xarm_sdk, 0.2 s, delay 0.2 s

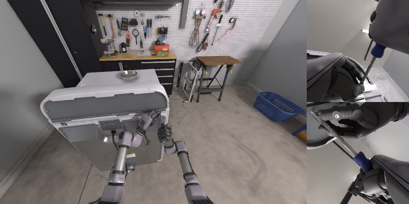R 559 -89 960, -3 -41 91, -2 91 41, 0, tips 20 65 108, 22 44 68, 5 38 64, -11 35 61, -27 35 55. L 695 -32 903, 70 -71 -4, -3 3 -100, 6, tips 16 -38 124, 22 -62 125, 5 -56 125, -11 -37 59, -27 -36 54. Base. Head 0 40. Camera 242 1 1385, 76 0 -65, 0 -100 0
right.set_servo_cartesian([558.7, -88.5, 959.9, 24.4, -2.0, 0.5])
right.set_gripper_position(0)
right.move_thumb(20.0, 64.6, 108.4)
right.move_index(21.7, 43.6, 68.3)
right.move_middle(5.0, 37.6, 64.3)
right.move_ring(-10.9, 34.7, 61.1)
right.move_little(-26.7, 35.4, 55.2)
left.set_servo_cartesian([695.2, -32.4, 902.6, -92.2, -0.1, -135.5])
left.set_gripper_position(52)
left.move_thumb(16.0, -38.0, 123.5)
left.move_index(21.8, -61.7, 125.4)
left.move_middle(5.0, -56.0, 125.3)
left.move_ring(-11.2, -37.2, 58.9)
left.move_little(-26.8, -35.9, 54.4)
base.move(0.0, 0.0, 0.0)
head.move(0.0, 40.0)

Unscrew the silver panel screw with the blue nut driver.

right.set_servo_cartesian([561.7, -81.0, 971.1, 15.7, -7.9, -2.2])
right.move_thumb(24.6, 82.3, 92.3)
right.move_index(21.7, 43.4, 61.0)
right.move_middle(5.0, 45.1, 67.5)
right.move_ring(-10.9, 37.7, 57.3)
right.move_little(-27.6, 38.8, 52.2)
left.set_servo_cartesian([700.0, -34.2, 904.9, -92.0, 0.0, -135.5])
left.set_gripper_position(25)
left.move_thumb(16.6, -40.2, 122.9)
left.move_index(22.0, -62.4, 125.4)
left.move_middle(5.0, -53.2, 124.2)
left.move_ring(-10.7, -36.5, 59.5)
left.move_little(-27.0, -35.3, 54.9)
base.move(0.1, 0.0, 0.0)
